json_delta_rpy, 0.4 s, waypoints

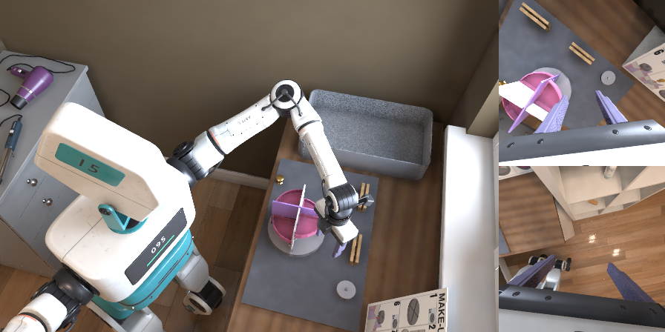R 419 -335 323, 0 0 -100, 0 -100 0, 128. L 450 342 181, -1 0 -100, 91 -41 -1, 68. Base. Camera 612 -233 1418, -34 44 -83, 81 58 -2

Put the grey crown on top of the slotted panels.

{"right": {"position": {"x": -0.2, "y": -0.2, "z": 0.3}, "rotation": {"roll": 0.1, "pitch": 0.0, "yaw": 0.0}}, "left": {"position": {"x": 103.3, "y": -34.1, "z": -28.3}, "rotation": {"roll": 0.0, "pitch": -0.5, "yaw": 0.0}}, "base": {"forward": -0.1, "left": 0.0, "turn_left": 0.0}}
